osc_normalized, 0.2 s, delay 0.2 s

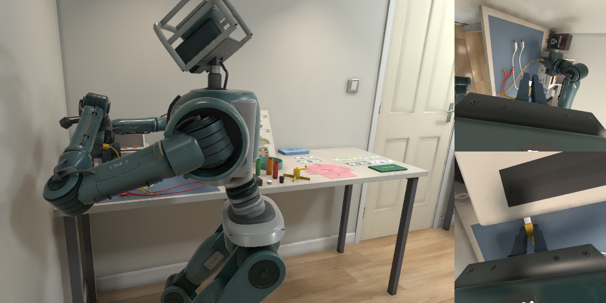R 469 -439 43, 7 -25 -96, -96 -26 0, 14. L 414 -167 218, 26 -66 -71, 7 -72 69, 7. Base. Camera 57 863 460, -8 -97 -24, -100 7 3

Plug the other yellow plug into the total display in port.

[0.008, -0.025, -0.003, 0.000, 0.000, 0.000, 0.99, 0.000, 0.000, 0.000, 0.000, 0.000, 0.000, 1.00, 0.000, 0.000, 0.000]
